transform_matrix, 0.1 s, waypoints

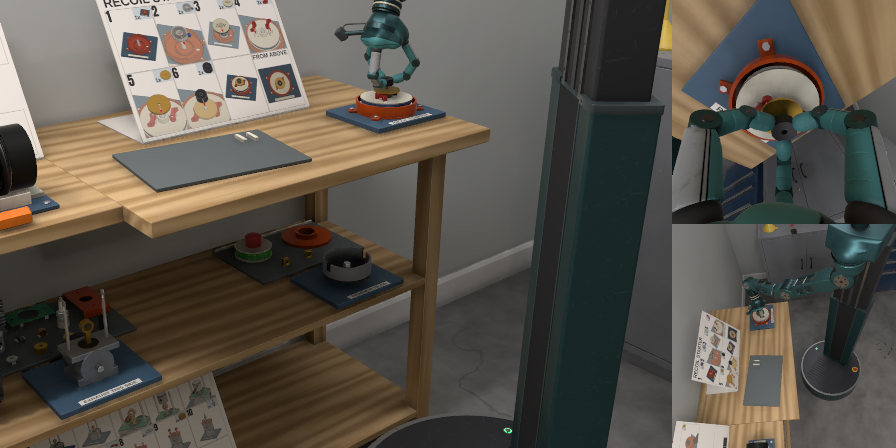R 179 -502 73, -9 -15 -98, -49 -85 18, 23, tips 0 -20 135, 17 10 135, -17 10 135. Base. Camera 351 1373 555, -3 -92 -40, -100 3 2
matrix: 0.866 -0.493 -0.089 0.179 -0.501 -0.852 -0.151 -0.502 -0.001 0.176 -0.984 0.073; gripper: 0.023; thumb: 0.000 -0.020 0.135; index: 0.017 0.010 0.135; middle: -0.017 0.010 0.135
base: 0.000 0.000 0.000

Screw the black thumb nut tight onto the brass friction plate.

matrix: 0.863 -0.499 -0.083 0.179 -0.506 -0.849 -0.152 -0.502 0.005 0.173 -0.985 0.070; gripper: 0.008; thumb: 0.000 -0.017 0.133; index: 0.013 0.008 0.133; middle: -0.013 0.007 0.133
base: 0.000 0.000 -0.001
